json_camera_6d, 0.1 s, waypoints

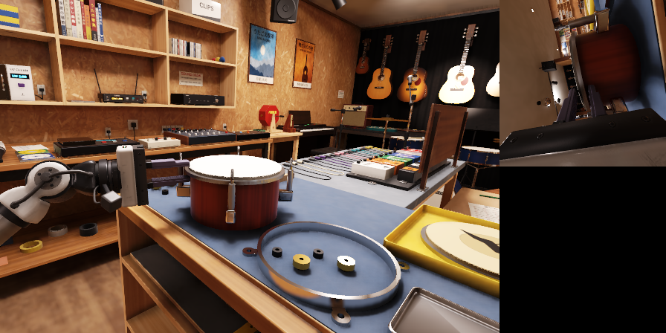R -137 10 556, 91 -8 40, -2 97 25, 22. Base. Camera 263, 5 -97 -24
{"arm": {"position": [-0.137, 0.010, 0.556], "rotation": [0.409, 0.235, -0.882, -0.023, 0.969, 0.247], "gripper": 0.022}, "base": [0.000, 0.000, 0.000]}

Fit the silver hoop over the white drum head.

{"arm": {"position": [-0.151, 0.011, 0.549], "rotation": [0.409, 0.235, -0.882, -0.020, 0.968, 0.249], "gripper": 0.022}, "base": [0.000, 0.000, 0.000]}
